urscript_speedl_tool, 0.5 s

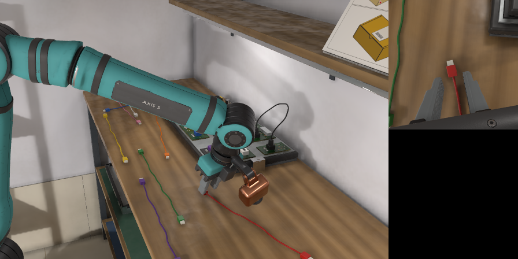R 33 585 931, -26 91 32, 78 0 63, 30. Base. Camera 616, 0 41 91, 100 1 0

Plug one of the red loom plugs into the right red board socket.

speedl(in_tool([0.001, -0.001, 0.016, 0.00, 0.00, 0.00]), a=5)
rq_move(186)
set_base([0.000, 0.000, 0.000])
